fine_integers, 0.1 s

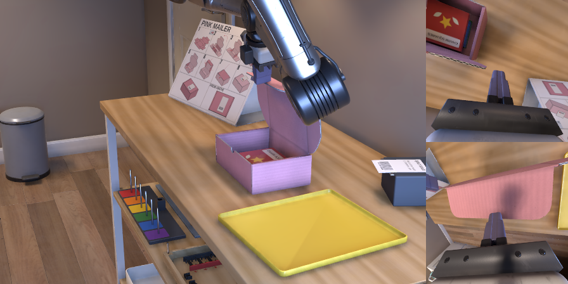R 259 43 257, 18 30 -94, 0 -95 -31, 0. L 352 262 193, -40 -8 -91, -16 99 -1, 0. Base. Camera -397 -1339 645, 34 88 -34, 93 -36 -1
25869,4269,25700,-28173,338,-2579,0,35200,26190,19349,2140,-27163,630,0,0,0,0

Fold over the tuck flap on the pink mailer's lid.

25728,4270,23218,-28213,221,-1822,0,35245,26206,19379,2142,-27169,629,0,3,12,1
